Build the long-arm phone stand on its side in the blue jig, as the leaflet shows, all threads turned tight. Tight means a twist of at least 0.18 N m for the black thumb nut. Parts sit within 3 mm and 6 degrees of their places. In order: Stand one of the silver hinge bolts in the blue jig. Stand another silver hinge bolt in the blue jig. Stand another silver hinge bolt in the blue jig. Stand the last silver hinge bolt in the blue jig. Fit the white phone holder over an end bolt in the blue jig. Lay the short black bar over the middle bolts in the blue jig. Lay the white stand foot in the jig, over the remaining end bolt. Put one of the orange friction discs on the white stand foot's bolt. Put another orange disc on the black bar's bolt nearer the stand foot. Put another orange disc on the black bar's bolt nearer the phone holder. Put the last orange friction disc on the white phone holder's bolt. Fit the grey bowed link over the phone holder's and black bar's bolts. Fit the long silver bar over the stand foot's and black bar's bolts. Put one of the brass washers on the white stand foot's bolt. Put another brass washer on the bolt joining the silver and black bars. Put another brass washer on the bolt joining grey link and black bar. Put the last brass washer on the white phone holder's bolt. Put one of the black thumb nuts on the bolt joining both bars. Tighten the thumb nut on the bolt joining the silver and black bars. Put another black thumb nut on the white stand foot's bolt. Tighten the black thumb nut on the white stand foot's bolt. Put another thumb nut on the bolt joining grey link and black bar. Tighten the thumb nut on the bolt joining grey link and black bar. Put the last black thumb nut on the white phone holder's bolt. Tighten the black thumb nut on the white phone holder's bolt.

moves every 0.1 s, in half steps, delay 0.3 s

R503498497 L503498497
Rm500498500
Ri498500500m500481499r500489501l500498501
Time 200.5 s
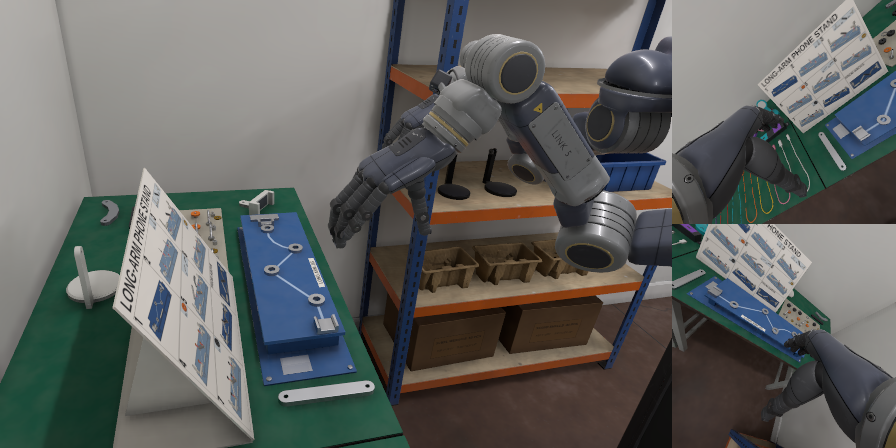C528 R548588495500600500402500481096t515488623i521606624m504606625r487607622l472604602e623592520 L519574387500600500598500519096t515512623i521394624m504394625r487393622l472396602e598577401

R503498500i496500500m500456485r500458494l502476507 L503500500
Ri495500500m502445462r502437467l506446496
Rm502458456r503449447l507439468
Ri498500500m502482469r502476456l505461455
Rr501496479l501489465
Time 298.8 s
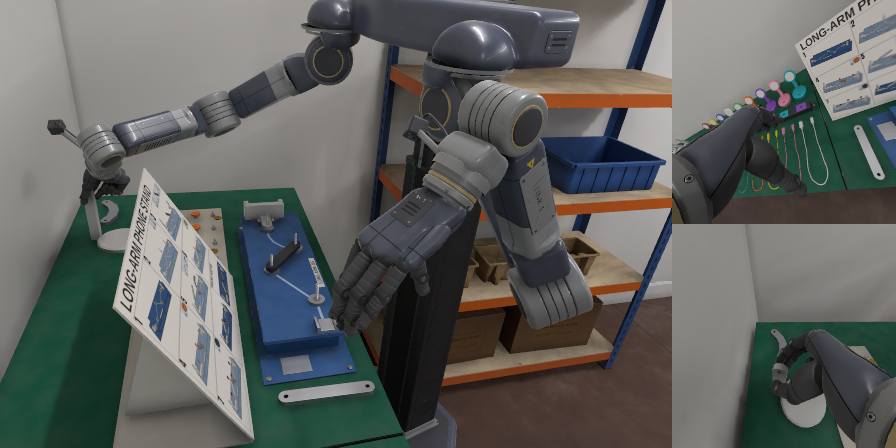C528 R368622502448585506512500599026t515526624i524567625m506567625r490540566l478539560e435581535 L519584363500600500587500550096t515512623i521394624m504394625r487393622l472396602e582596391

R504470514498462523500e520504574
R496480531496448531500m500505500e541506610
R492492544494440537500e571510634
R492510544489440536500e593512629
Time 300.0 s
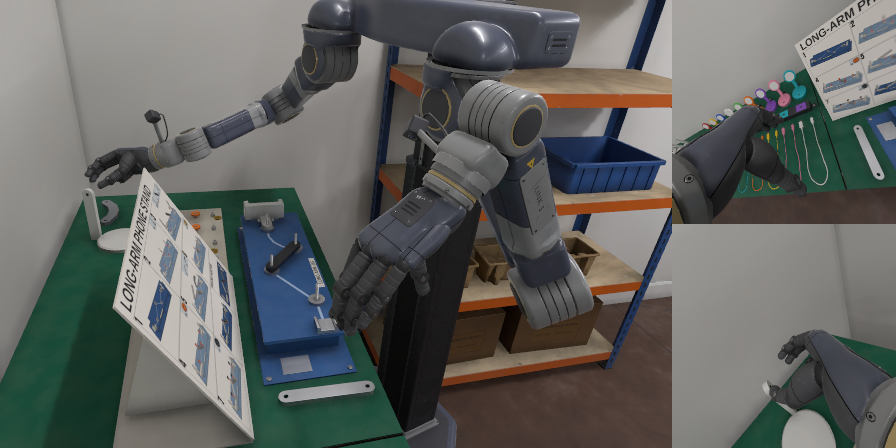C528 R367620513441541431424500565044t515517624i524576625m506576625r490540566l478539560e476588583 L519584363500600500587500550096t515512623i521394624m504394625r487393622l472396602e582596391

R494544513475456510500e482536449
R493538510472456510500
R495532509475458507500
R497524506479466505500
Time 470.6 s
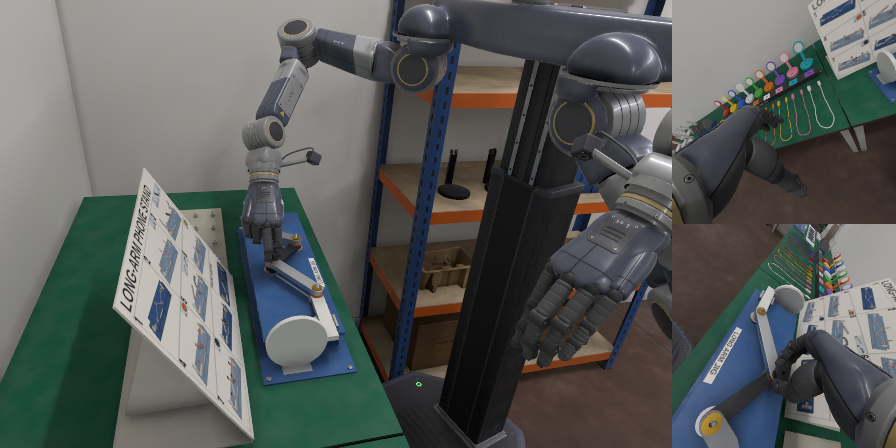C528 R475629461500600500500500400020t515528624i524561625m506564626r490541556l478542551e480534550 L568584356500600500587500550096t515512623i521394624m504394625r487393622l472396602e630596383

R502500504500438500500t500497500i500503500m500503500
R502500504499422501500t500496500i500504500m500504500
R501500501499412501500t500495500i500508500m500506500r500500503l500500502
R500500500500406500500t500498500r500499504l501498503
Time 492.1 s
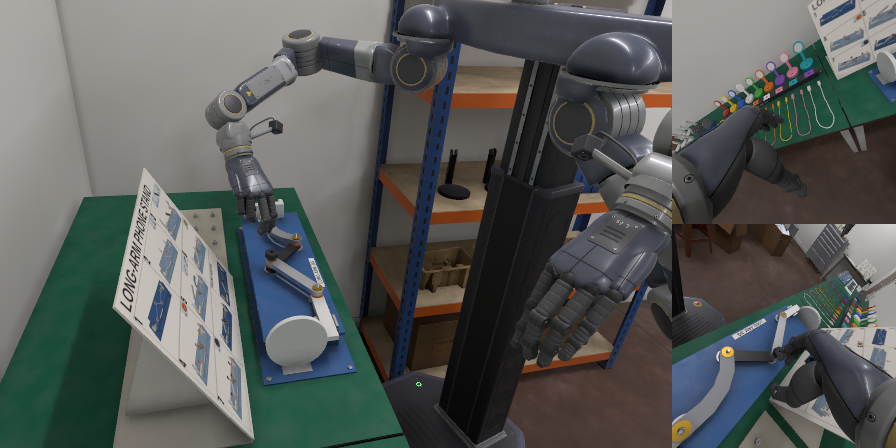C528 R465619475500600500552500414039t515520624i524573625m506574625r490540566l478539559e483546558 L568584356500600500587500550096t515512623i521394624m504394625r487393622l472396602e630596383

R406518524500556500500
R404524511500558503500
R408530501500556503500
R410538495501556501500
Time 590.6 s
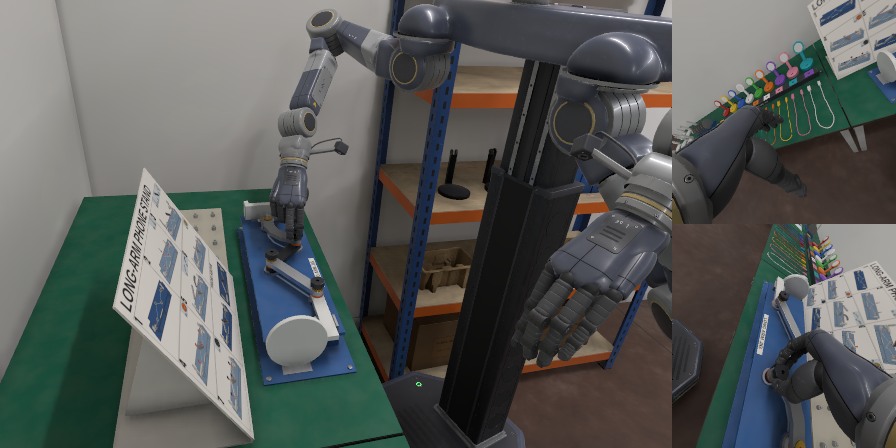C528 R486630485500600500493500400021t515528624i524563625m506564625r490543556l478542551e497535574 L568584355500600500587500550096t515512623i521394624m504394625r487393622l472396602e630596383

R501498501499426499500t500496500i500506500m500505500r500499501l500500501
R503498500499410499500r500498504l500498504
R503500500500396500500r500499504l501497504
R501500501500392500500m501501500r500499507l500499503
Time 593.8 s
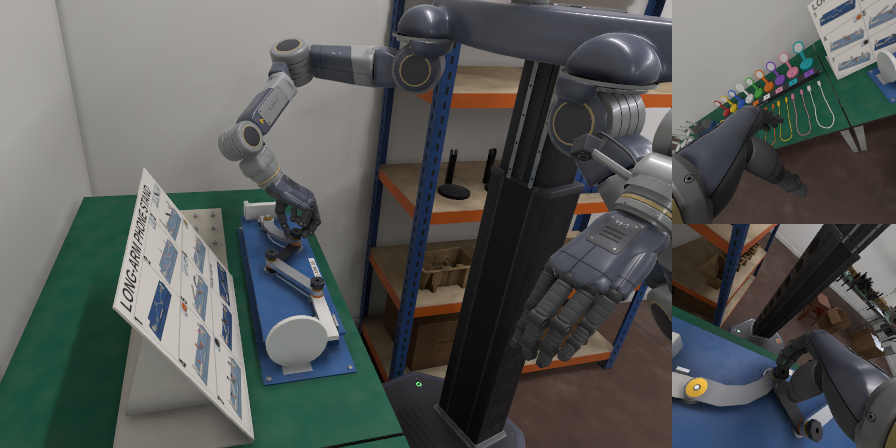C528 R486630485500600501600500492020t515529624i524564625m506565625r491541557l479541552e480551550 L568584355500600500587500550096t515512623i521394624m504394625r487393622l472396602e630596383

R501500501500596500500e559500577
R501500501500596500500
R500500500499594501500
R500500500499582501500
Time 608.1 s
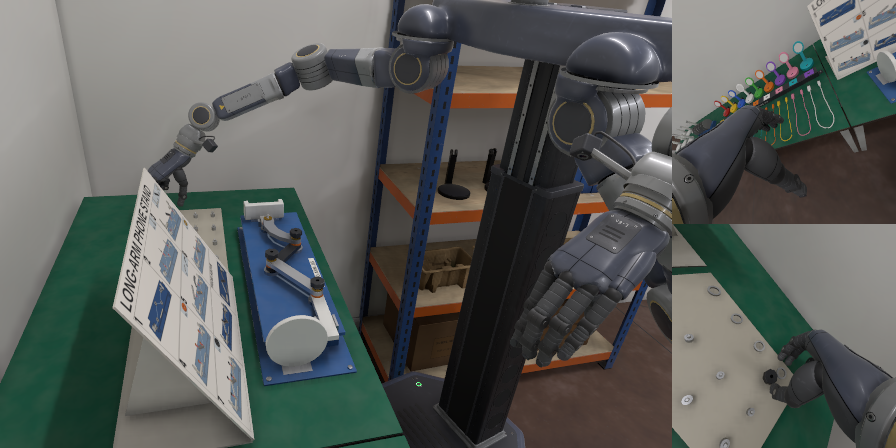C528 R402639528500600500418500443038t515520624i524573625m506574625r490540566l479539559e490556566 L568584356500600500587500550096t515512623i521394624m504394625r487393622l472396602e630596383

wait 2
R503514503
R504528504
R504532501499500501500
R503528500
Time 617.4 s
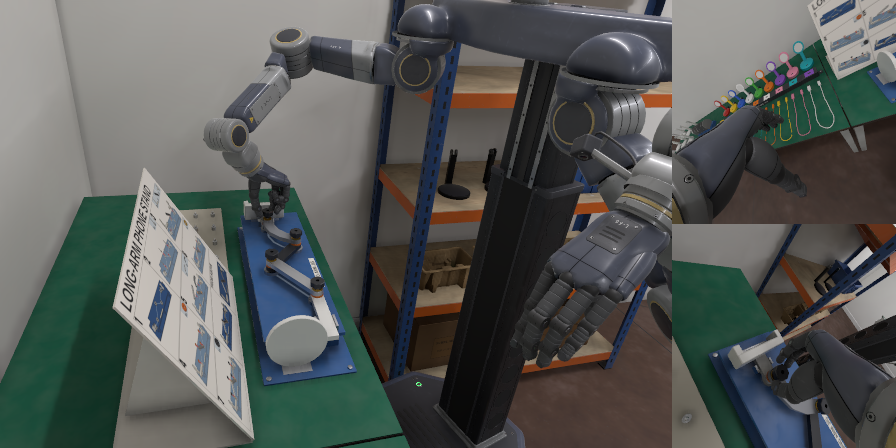C528 R467628506500600500557500582025t515527625i524566626m506567625r490540566l479539560e477544545 L568584355500600500587500550096t515512623i521394624m504394625r487393622l472396602e630596383

Rt501513497i499496498m500497498r500500498l500500498
Rt501518495i499495497m500494497r500500497
Rt500513497i499495498m500495498l500500497
R503500503i499494498r500500497
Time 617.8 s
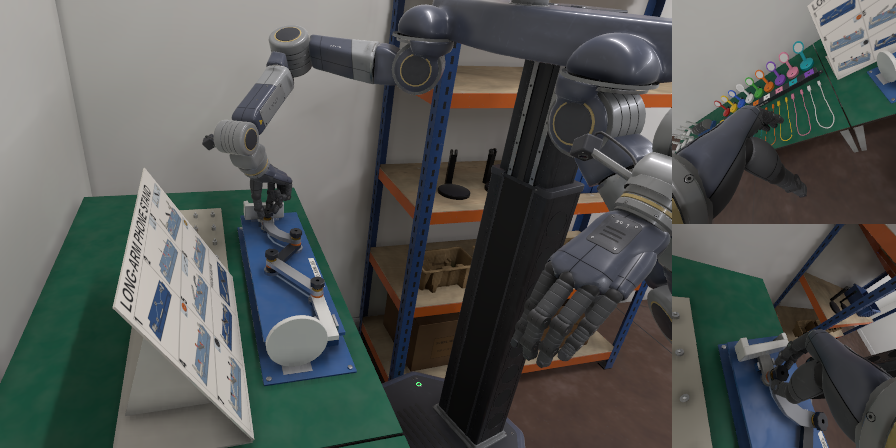C528 R467628506500600500552500586022t515526624i524562626m506565626r490540566l479539560e477544545 L568584356500600500587500550096t515512623i521394624m504394625r487393622l472396602e630596383

R503500503m500494498r500500497l501500498
Rr500500497l501501498
hold
Rr500500497l500500498
R501500501500510500500
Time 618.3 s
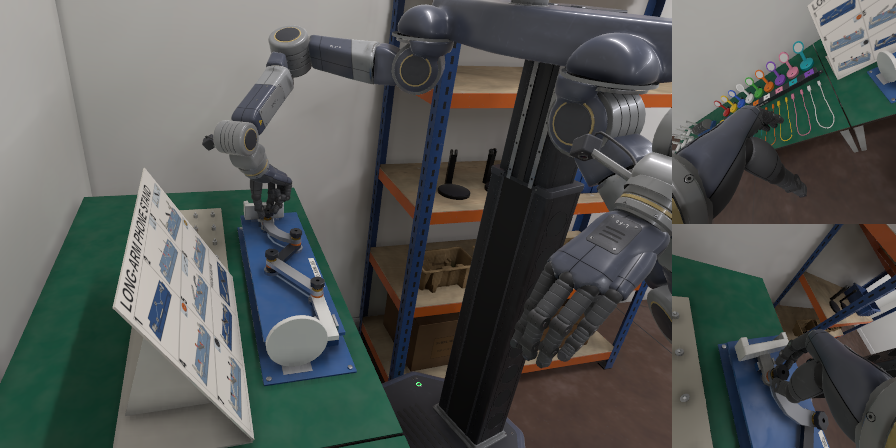C528 R467629506500600500552500585020t516529624i524563625m506565625r490540561l479540555e477545545 L568584355500600500587500550096t515512623i521394624m504394625r487393622l472396602e630596383

R501500501500546500500r500501497l500500498
R501500501500580500500
R501500501500594500500
R503500500499598501500i499495499r499501499l500501499
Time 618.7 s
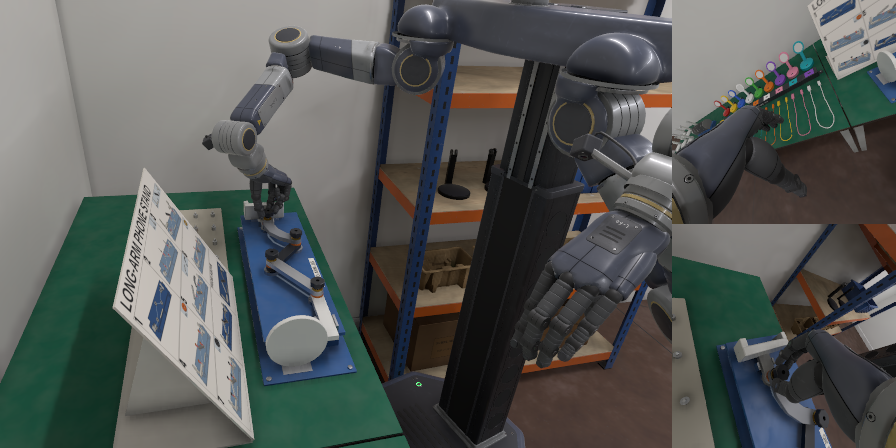C528 R467629506500600500559500581020t515529624i524563625m506565625r491540559l479540554e477545545 L568584355500600500587500550096t515512623i521394624m504394625r487393622l472396602e630596383

R503500500499598501500t502512497
R503500500499596499500r499501499l500501499
R501500499500596500500t502513496i499494498m500493497r500502499l500501499
R501500499500596500500t501514496i498493498
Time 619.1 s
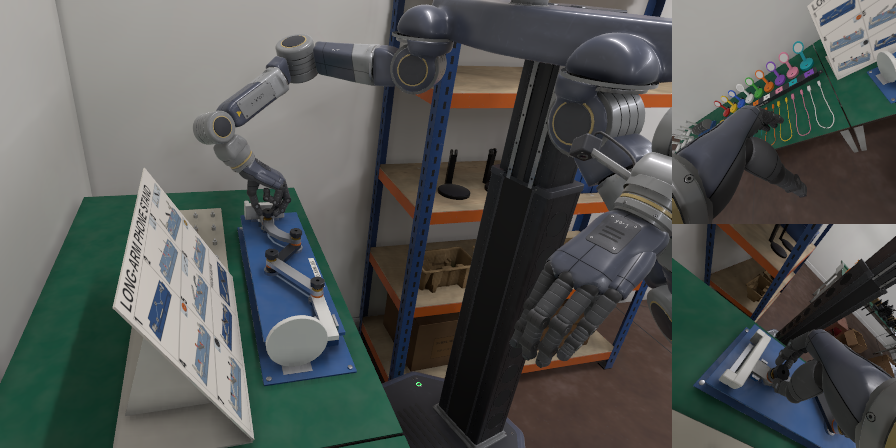C528 R467629506499600500599500512020t515529624i524563625m506566625r490541557l478541552e482551556 L568584356500600500587500550096t515512623i521394624m504394625r487393622l472396602e630596383

R501500499499596501500m500492497
R501500499499596501500
R501500499500598500500t501513497i499493498m500493498
R499500499500598500500t500511497i499494498m500494498e572502557
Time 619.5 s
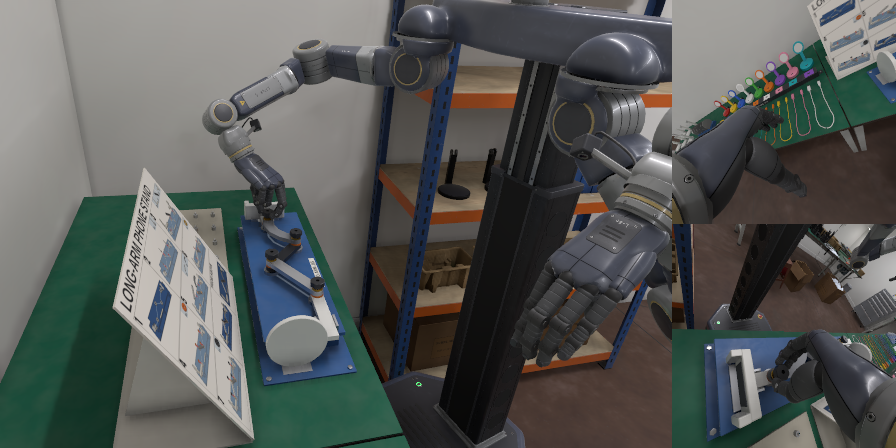C528 R468629506500600500581500442020t516529624i524563625m506565625r490543556l478542551e493553570 L568584356500600500587500550096t515512623i521394624m504394625r487393622l472396602e630596383

R499500499500596500500
R499500499500594500500t500513497
R499500499500588503500t501515496i499494498m499493498e547462529
R497500500500582503500t501512497i499495499m499495499
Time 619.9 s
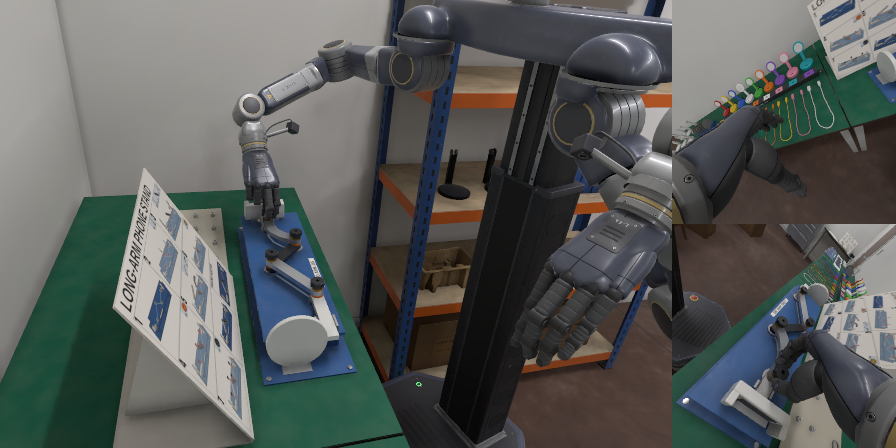C528 R468629506500600501529500404020t516529624i524563625m507565625r490543556l478542551e505554580 L568584356500600500587500550096t515512623i521394624m504394625r487393622l472396602e630596383

R497500500499556501500t500505499i499498500m500498500e496434499
R499500499497516500500t500499500i500501500m501500500
R497500500500476500500t500498500i500502500m501502500
R499500501500442500500t500498500i500503500m500503500
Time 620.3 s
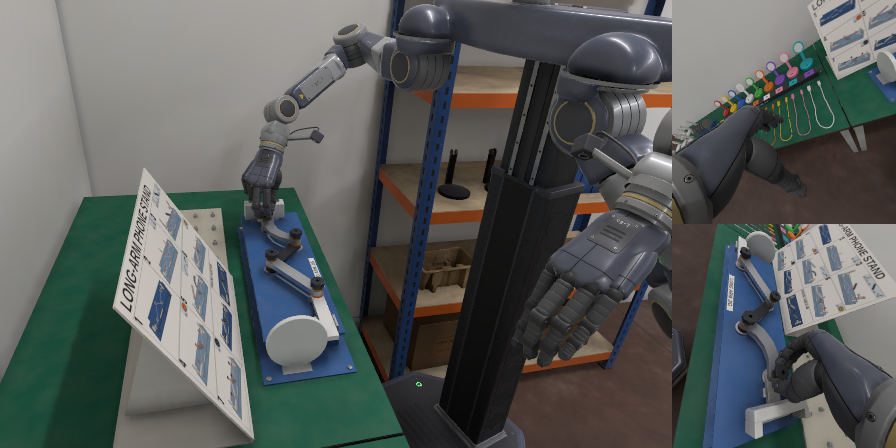C528 R468629506500600501464501407021t515528624i524563625m506565625r490543556l478542551e514541586 L568584356500600500587500550096t515512623i521394624m504394625r487393622l472396602e630595383

R501500501500422500500t500497500i500504500m500505500
R503500500499410499500t500496500i500506500r500498502l500499502
R501498499499406499500r500499504e440534459
R503498500499404499500t499498500r500497504l501498505
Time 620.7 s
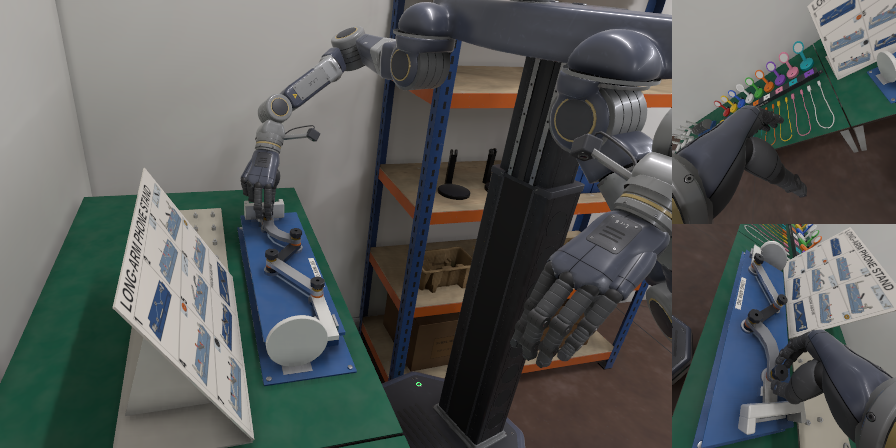C528 R467629506500600501491501400026t516526625i524565626m507567625r490543556l478542551e514546586 L568584356500600500587500550096t515512623i521394624m504394625r487393622l472396602e630596384

R503498500500404500500r500499506l500499503
R503498500500404500500m499501500r500499503l501497504
R503498500500404500500r500500502l501498503
R501498501500404500500r500500502l501499503
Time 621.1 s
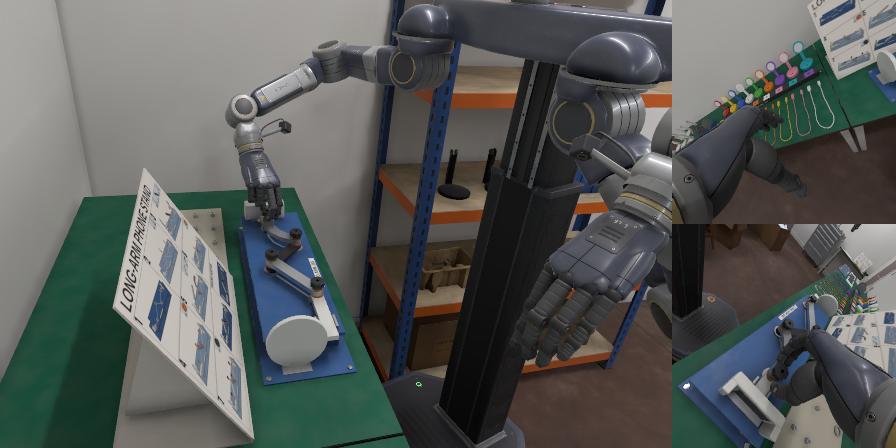C528 R467629506500600500559500419034t515522625i524571626m507571625r490541560l478540555e502554578 L567584356500600500587500550096t515512623i521394624m504394625r487393622l472396602e630596383

R501500501500406500500
R501500501500406500500r500500502
R501500501500406500500r500500502l500501501
R501498501501406501500
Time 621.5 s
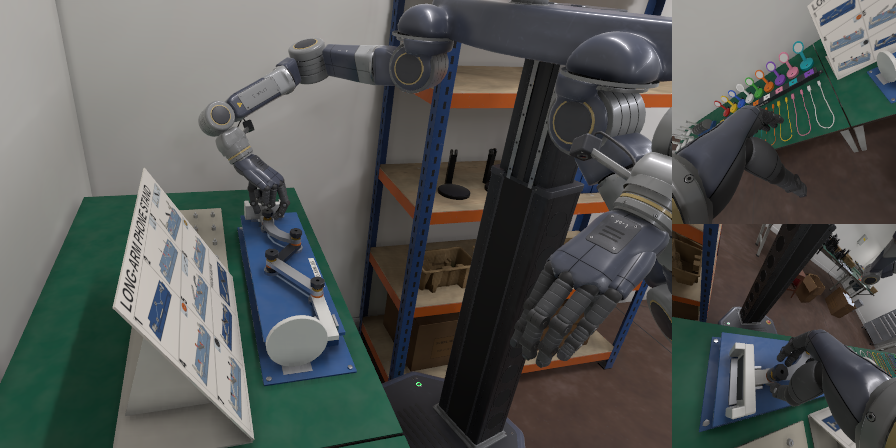C528 R467629506500600500599500489034t515522625i524571626m506571625r490540564l479538559e485551560 L567584356500600500587500550096t515512623i521394624m504394625r487393622l472396602e630596383

R501498501501404501500t500506500i499494500m500495500
R501500501500404500500
R501500501500418500500t500506500i500494500m500495500
R501498501500454500500t500505500i500494500m500495500
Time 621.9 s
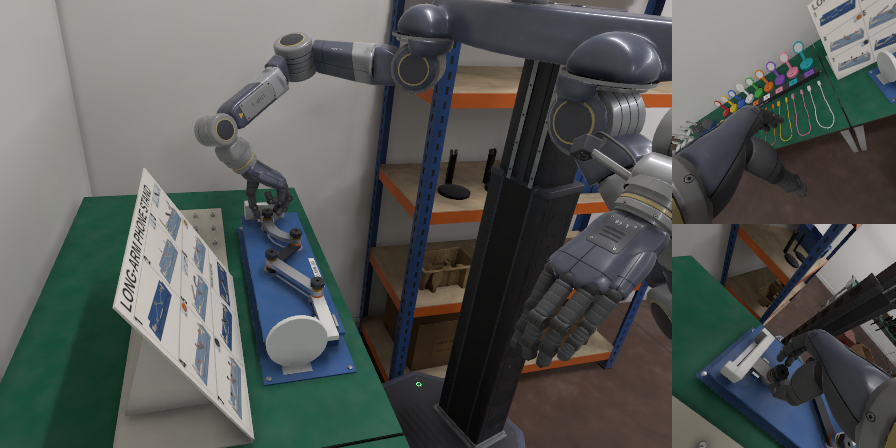C528 R467629506500600500586500551034t515522625i524571626m506571625r490540566l479539559e480548550 L568584355500600500587500550096t515512623i521394624m504394625r487393622l472396602e630596383

R501498501t500501500i500494500m500495500
Rt500502499i500498499m500499499
Rt501510497i499497498m500498498r500500499l500500499
R501500501500514500500t501517496i499495498m500496498r500500497l500500497
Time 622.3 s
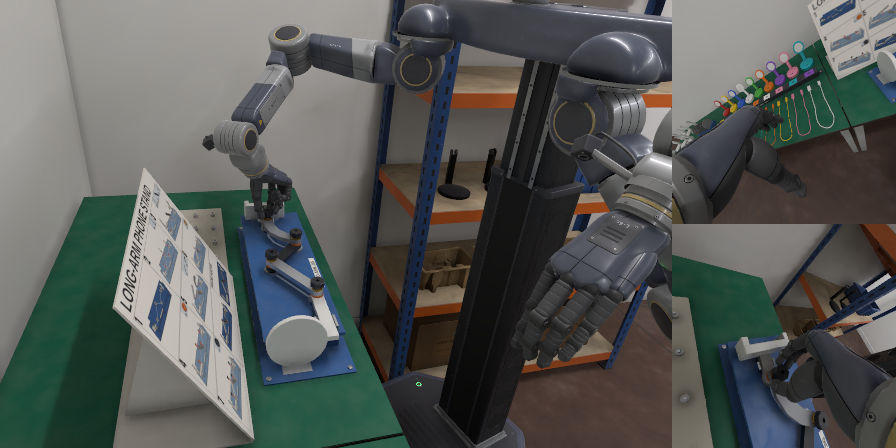C528 R467629506500600500552500586023t515527625i524564626m506565626r490540566l479539560e477544544 L568584355500600500587500550096t515512623i521394624m504394625r487393622l472396602e630596383

R503500500500550500500t502519495i499492498m500493498l501500497
R503498500500584500500t502517495r500500497
R503500503500596500500i498490497m500491497r500500497l501501498
R503500503499596501500l500500498
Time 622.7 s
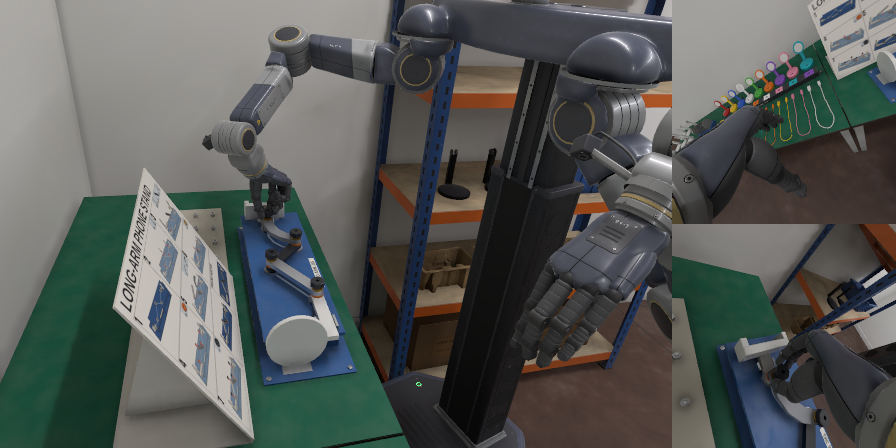C528 R467629506500600500566500575020t515530624i524564626m506566625r490540563l479539557e477545545 L568584355500600500587500550096t515512623i521394624m504394625r487393622l472396602e630596383

R501498501499596501500i498491497r500500497l500500498e530530554
R501500501500598500500r500500497l500500498
R503500500500598500500
R503500500499596501500r500501498l500501498
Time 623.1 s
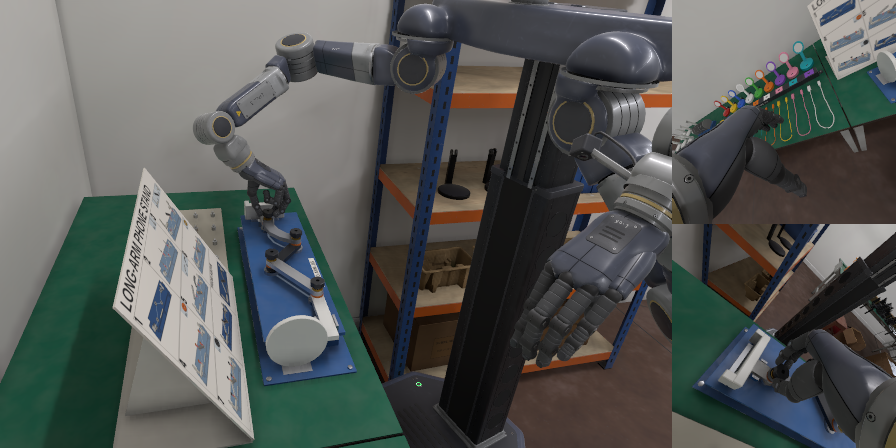C528 R467629506500600500599500511020t515530624i524563625m506565625r490540560l479540555e482551556 L568584356500600500587500550096t515512623i521394624m504394625r487393622l472396602e630596383

R501498499499596501500
R501498499500596500500
R500500500500596500500r499501498l500501499
R500500500500596500500
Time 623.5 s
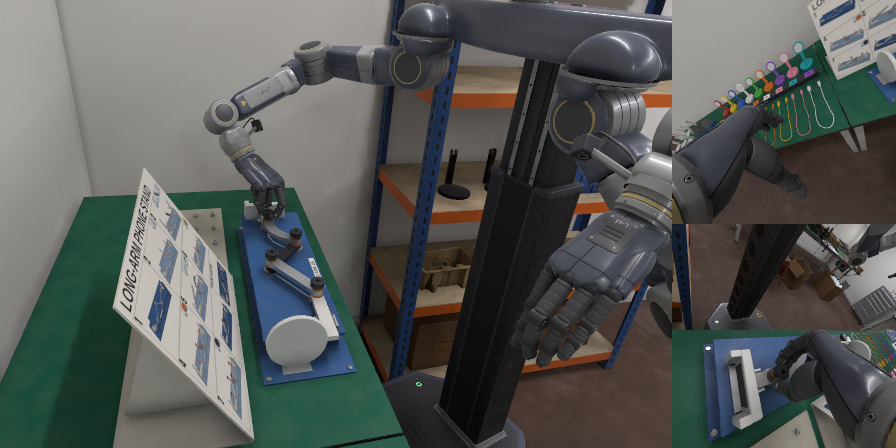C528 R468629506500600500585501448020t515529624i524563625m506565625r490541558l479540553e490553567 L568584356500600500587500550096t515512623i521394624m504394625r487393622l472396602e630596384

R500498500499598501500
R500500500499594501500r500502499
R499500499500586500500
R499500499501578501500t502516495m500493497
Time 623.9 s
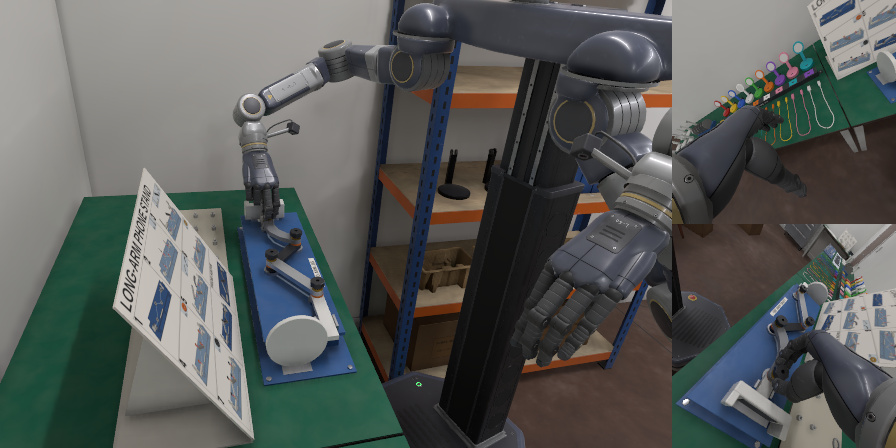C528 R468629506500600501527501404020t515529624i524563625m506565625r490542556l478541551e505554580 L568584356500600500587500550096t515512623i521394624m504394625r487393622l472396602e630596383

R499498499499552501500t501508498i499496499m500497499r500499500e494432497
R500498500497516500500t499500500i500501500m500501500
R500500500500476500500t500499500i500502500m500502500
R499500501500440500500t500498500i500503500m500503500
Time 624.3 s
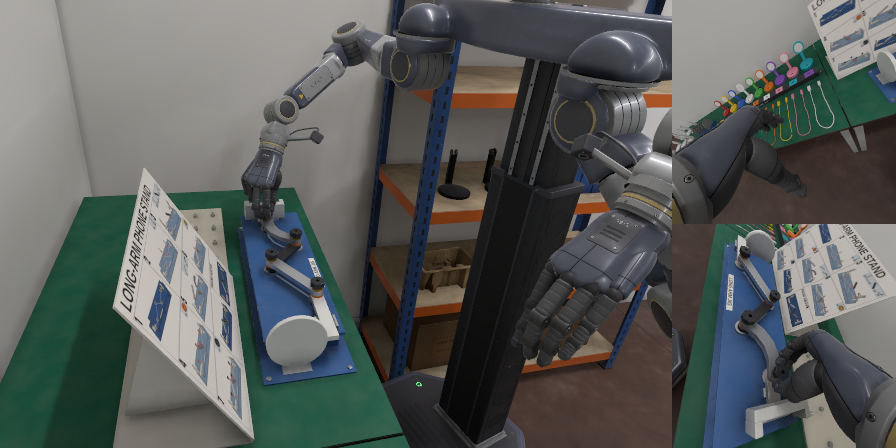C528 R468629506500600501464501407020t515528624i524563625m506564625r490543556l478542551e513540586 L568584355500600500587500550096t515512623i521394624m504394625r487393622l472396602e630596383

R501498501500418500500t500497500i500504500m500504500
R503498500500408500500t500495500i500507500m500505500r500499502l500499501
R501500499499406499500t500496500i500505500r500499503l501497503
R503500500499404499500t500498500r500499507l501498505
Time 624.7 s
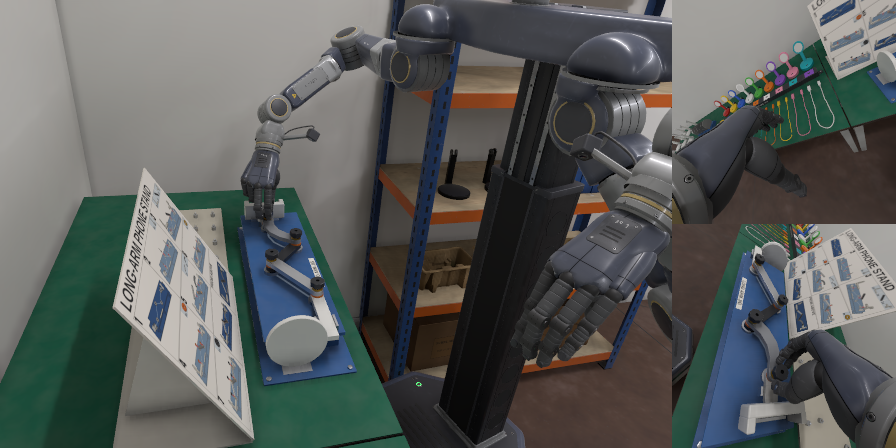C528 R467629506500600501501501400026t515526625i524566625m506568625r490542556l478542551e511549585 L568584356500600500587500550096t515512623i521394624m504394625r487393622l472396602e630596383

R503498500500404500500r500499506l500500504
R501498501500406500500l500500503
R501498501500406500500r500500502
R503498503500404500500r500500502l501499502
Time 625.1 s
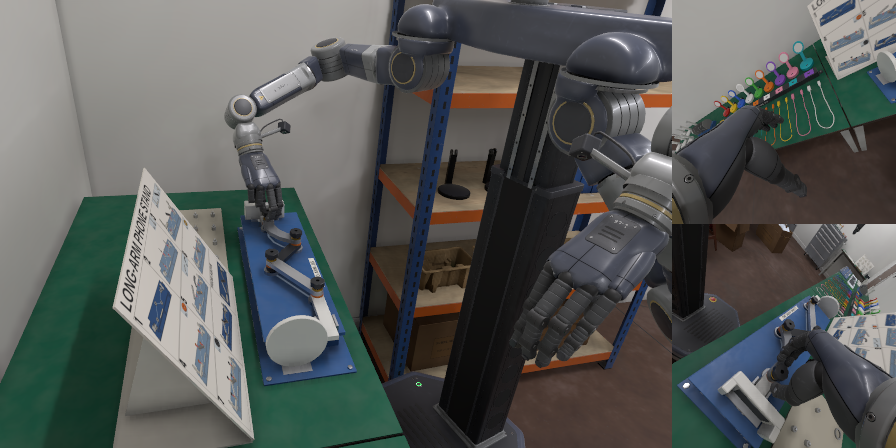C528 R467629506500600500568500426034t515522625i524571625m506571625r490540562l479539556e497553574 L567584356500600500587500550096t515512623i521394624m504394625r487393622l472396602e630596383

R501500501501404501500r500500502
R501500501501406501500r500500502l500500502
R501498501500406500500
R501498501500406500500
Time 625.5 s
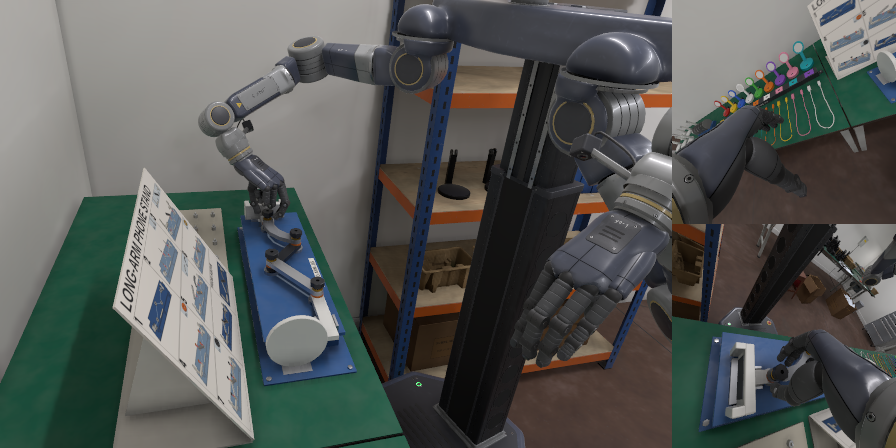C528 R467629506500600500600500491034t515522625i524571625m506571625r490540565l479539558e484550559 L567584356500600500587500550096t515512623i521394624m504394625r487393622l472396602e630596383

R501500501500406500500t500506500i500495500m500496500e481488459
R501500501500406500500
R501500501500420500500t500506500i500495500m500496500
R501500501500458500500t500505500i500495500m500496500
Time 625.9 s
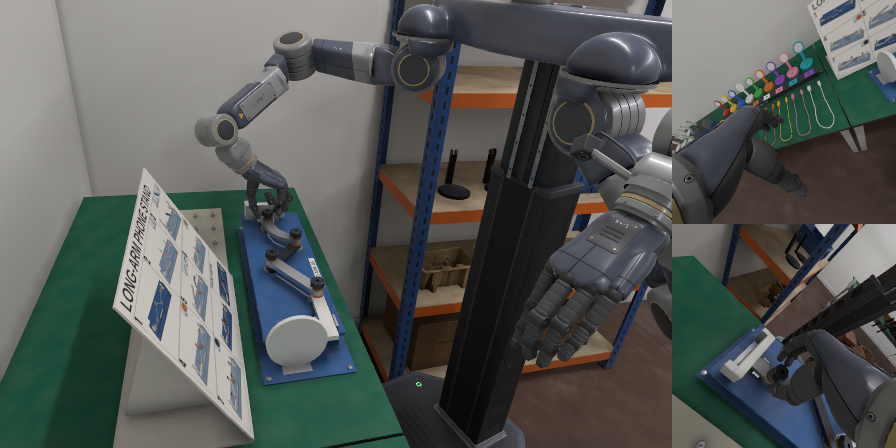C528 R467629506500600500580500560032t515523625i524570625m506571625r490540566l478539559e478547548 L568584355500600500587500550096t515512623i521394624m504394625r487393622l472396602e630596383

Rt500500499i500495500m500496500
R501500501500500500500i500495500m500501500
Rt500507498i499498499m500499499
Rt501514497i499497499m500496499r500500497l501501498
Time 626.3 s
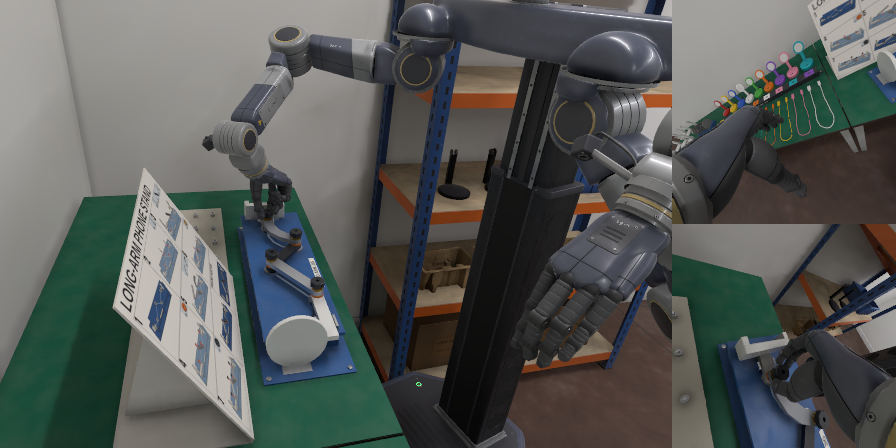C528 R467629506500600500553500585023t515528625i524565626m506566625r490540566l478539559e477544545 L568584355500600500587500550096t515512623i521394624m504394625r487393622l472396602e630596384

R503498500500516500500
R504498501500554500500i499495498m500495498r500500497l501501497
R503500503500586500500i499494498m500494497r500500497
R501500501500596500500r500500497l500500498
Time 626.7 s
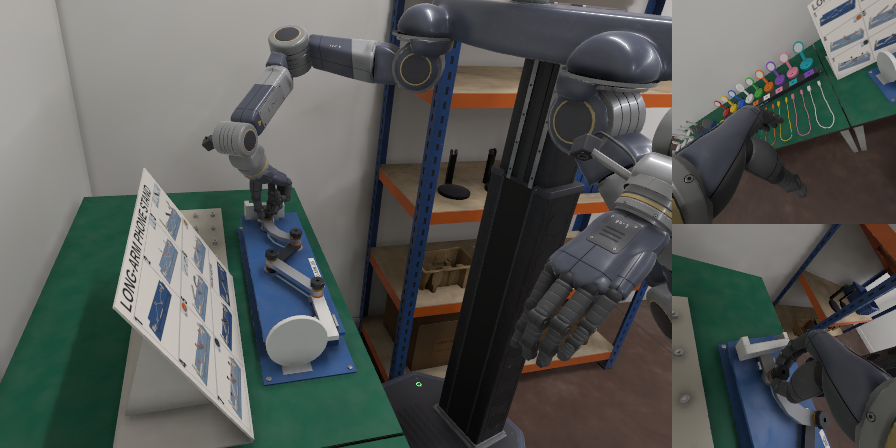C528 R467629506500600500554500584021t516529624i524564626m506566625r490540565l479539558e477544544 L568584355500600500587500550096t515512623i521394624m504394625r487393622l472396602e630596383

R501498501499596501500t501512497r500500497l500500498
R503498500499596501500m499494498r500500497l500500498
R503498500500596500500i499494498m499493498l500501498
R503498500500596500500t501513497r500501497l500501498
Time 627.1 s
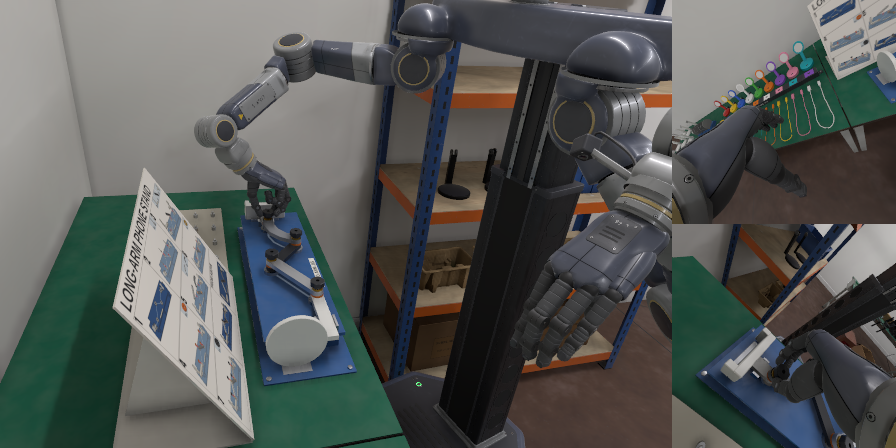C528 R467629506500600500596500526021t515530624i524564625m507566625r490540561l479540555e481549553 L567584356500600500587500550096t515512623i521394624m504394625r487393622l472396602e630596383

R501498499500596500500l500501498
R501498499499596501500t501513496l500501498
R501500499499596501500i498493498r499501499
R501500499500596500500t500514496
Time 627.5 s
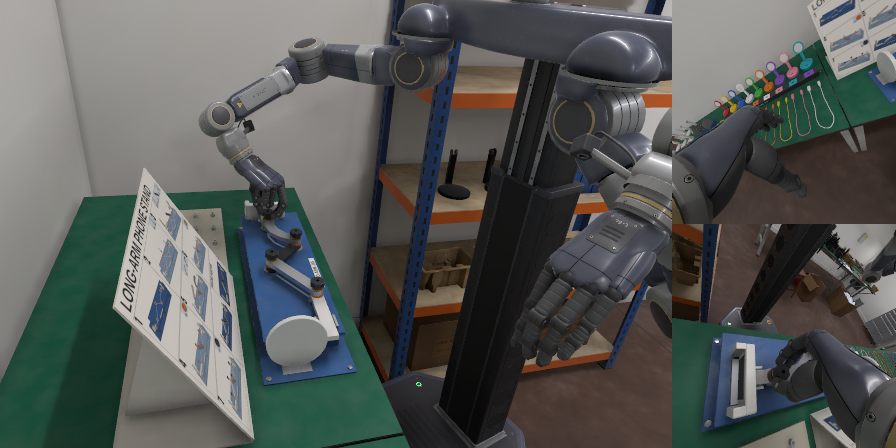C528 R467629506500600501589500454020t516530624i524564625m506566625r490541558l478541553e490552567 L568584356500600500587500550096t515512623i521394624m504394625r487393622l472396602e630596383

R500498497500596500500m500493497r499501499
R499498499499598501500
R499498499499594501500t500515496r500502499e563478540
R499498499500584500500i499492498m500493498
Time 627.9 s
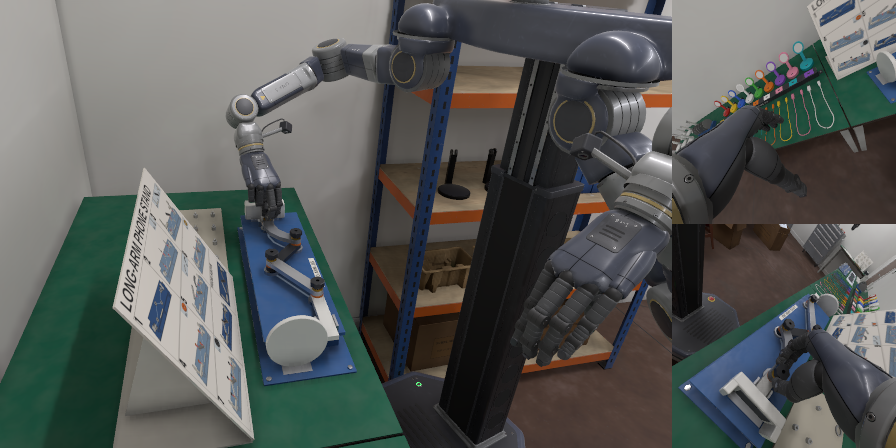C528 R468629506500600501543501410020t516530624i524564625m506566625r490542557l478542551e501553578 L568584356500600500587500550096t515512623i521394624m504394625r487393622l472396602e630596383

R497500500500576500500i499493498
R499498499499550501500t500507498i500497499m500497499r500499500
R499498499499514501500t501500500i500501500m499500500
R497500500500474500500t500499500i500502500m500502500
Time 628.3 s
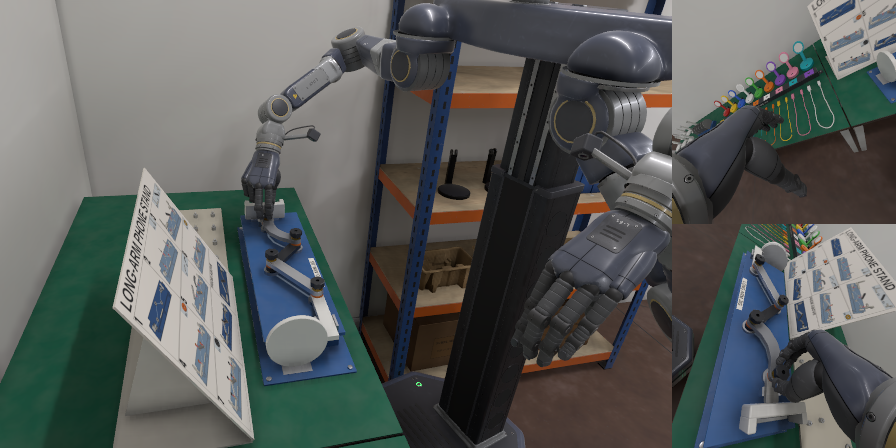C528 R468629506501600501470501405020t515529624i524563625m507566625r490543556l478542551e514543586 L568584356500600500587500550096t515512623i521394624m504394625r487393622l472396602e630596383

R499498501500440500500t500498500i500504500m500503500
R501498501499420501500t499497500i500504500m500505500
R501500499497408500500t499495500i500505500r500499502l500499502
R501500499499404499500m500502500r500499504l501498503e437534457
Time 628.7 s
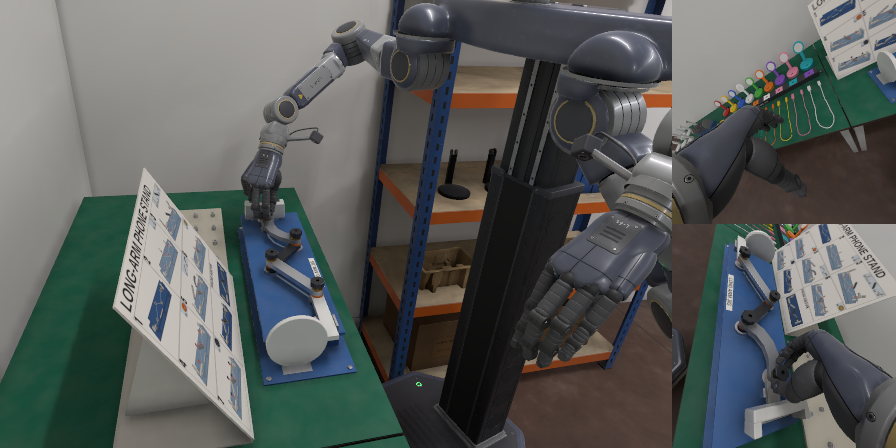C528 R467629506500600501484501401025t516527625i524566625m506567625r490542556l478542551e513546586 L568584356500600500587500550096t515512623i521394624m504394625r487393622l472396602e630596383

R503498500500404500500l501498506
R503498500500404500500r500499506l500500504
R503498500500404500500l500500503
R503498500501406499500r500499504l500500502
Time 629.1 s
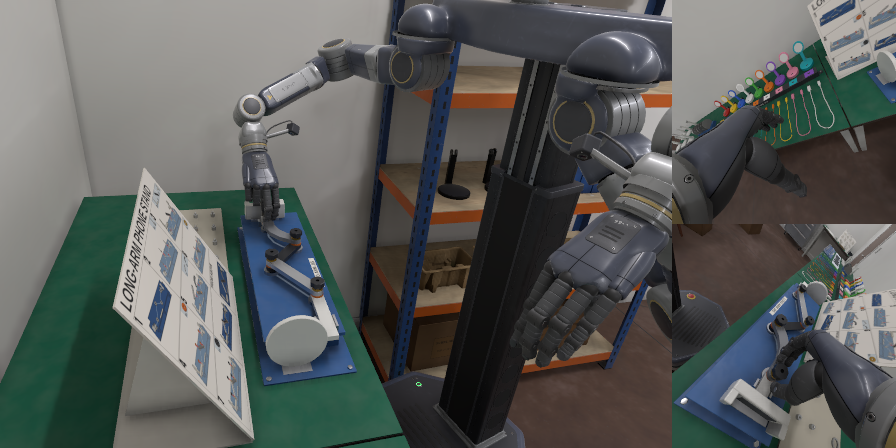C528 R467629506499600500553500415034t515522625i524571625m506571625r490541559l479540555e501554578 L567584356500600500587500550096t515512623i521394624m504394625r487393622l472396602e630596383

R501498501501406499500r500500502
R501500501500406500500r500500502
R503500503500406500500l501500501
R501498501500406500500
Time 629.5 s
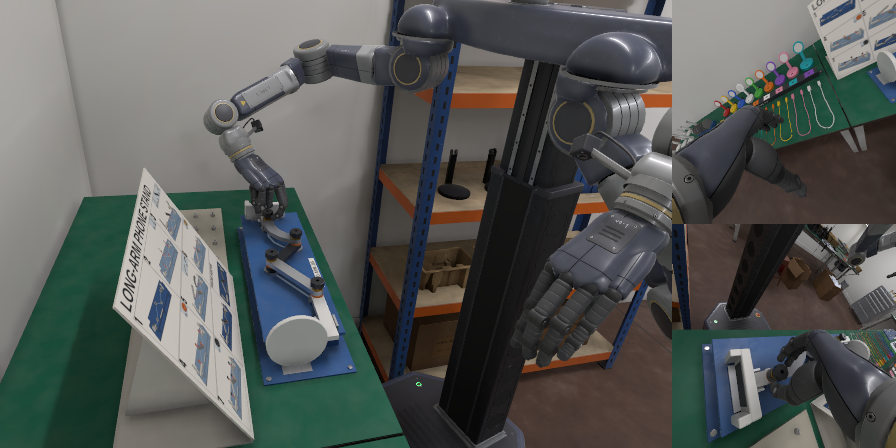C528 R467629506500600500596500472034t515522625i524571625m506571625r490540565l478540558e487552563 L567584356500600500587500550096t515512623i521394624m504394625r487393622l472396602e630596383

R501498501500406500500
R501500501500406500500t500507499i500496500m500496500l500499501
R501500501500406500500
R501498501500420500500i500496500m500496500
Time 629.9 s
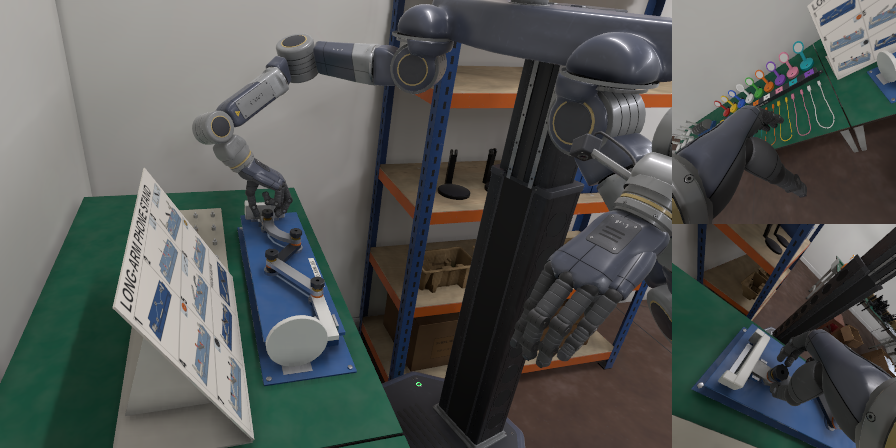C528 R467629506500600500590500543034t515522625i524571625m506571625r490540566l479540559e479548550 L568584355500600500587500550096t515512623i521394624m504394625r487393622l472396602e630596383

R501500501500458500500t500503500i500496500m500496500
Rt499498500i500496500m500496500
Ri500495500m500501500
Ri500495500
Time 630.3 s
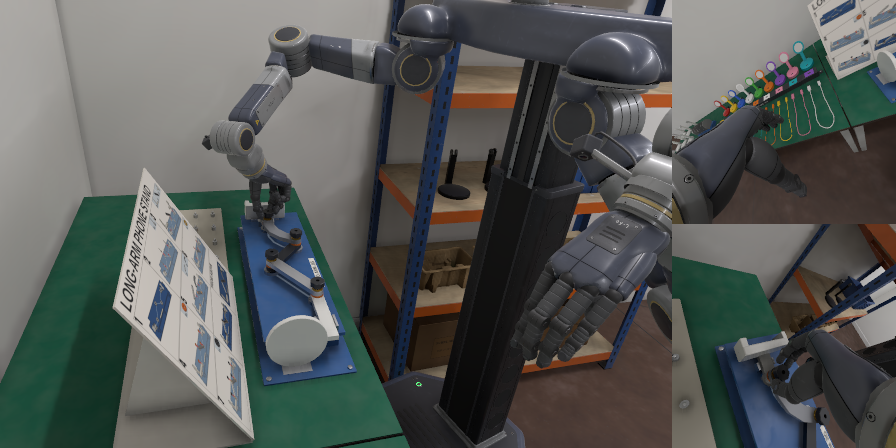C528 R467629506500600500554500584024t516527624i524566625m506566625r490540566l479539560e477544544 L568584355500600500587500550096t515512623i521394624m504394625r487393622l472396602e630596383

Ri500495500m500502500
R503498500499516501500t500504500i499499500m500498500
R503498500499554501500t501508499i499498499m500495499r500501498l500501498
R503500500500584500500r500500497l501500497
